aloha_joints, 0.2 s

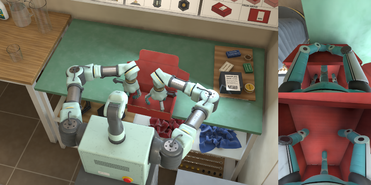R joints 82 24 -89 99 -131 107 69, 483 -76 16, 0 1 -100, -88 47 1, 87, tips 0 -54 146, 42 23 145, -45 26 145. L joints 81 24 -85 98 -137 115 65, 489 83 33, 1 2 -100, 87 48 2, 3, tips 0 8 143, 6 1 138, -12 -8 139. Torso joints 267. Base. Camera -618 -270 1553, 59 16 -79, 25 -97 -1
[1.418, 0.411, -1.487, 1.714, -2.386, 2.002, 1.138, 0.02, 0.000, 0.008, 0.143, 0.006, 0.001, 0.138, -0.012, -0.008, 0.139, 1.430, 0.420, -1.562, 1.722, -2.290, 1.861, 1.205, 0.61, 0.000, -0.054, 0.146, 0.042, 0.023, 0.145, -0.045, 0.026, 0.145, 0.267, 0.000, 0.000, 0.000]

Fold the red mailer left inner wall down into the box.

[1.397, 0.400, -1.503, 1.694, -2.391, 1.988, 1.128, 0.12, 0.000, -0.015, 0.126, -0.016, 0.010, 0.121, 0.014, 0.008, 0.121, 1.406, 0.422, -1.569, 1.712, -2.296, 1.843, 1.203, 0.69, 0.000, -0.057, 0.146, 0.049, 0.028, 0.147, -0.049, 0.028, 0.146, 0.266, 0.000, 0.000, 0.000]
